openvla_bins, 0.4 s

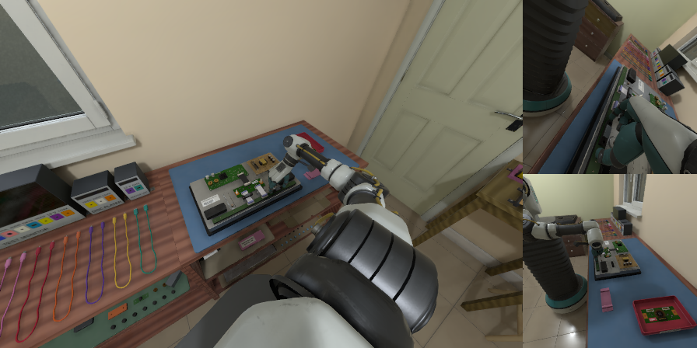R 77 68 819, -1 69 72, -87 35 -35, 38, tips 15 10 124, 15 83 125, 7 44 74, -10 40 66, -22 39 60. Base. Head -46 46. Camera 713, 0 -69 -72

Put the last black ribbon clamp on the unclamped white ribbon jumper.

128 128 128 128 128 128 62 129 138 127 129 119 127 128 128 126 128 128 126 129 128 126 128 128 128 128 128
